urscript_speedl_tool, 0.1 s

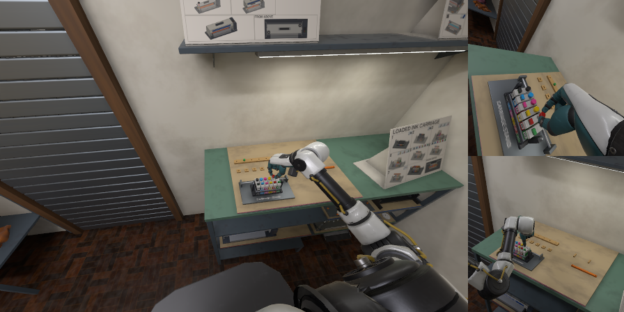R 182 552 453, -3 100 3, -73 -4 68, 1, tips 15 35 124, 16 58 125, 7 45 62, -10 43 56, -22 41 51. Base. Camera 665, 0 69 72, 100 0 0

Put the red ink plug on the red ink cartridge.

speedl(in_tool([0.001, -0.001, 0.007, 0.00, 0.00, 0.00]), a=5)
rq_move(255)
set_thumb([0.000, 0.010, -0.004])
set_index([0.001, -0.010, -0.005])
set_middle([0.000, 0.000, 0.000])
set_ring([0.000, 0.000, 0.000])
set_little([0.000, 0.000, 0.000])
set_base([0.000, 0.000, 0.00])
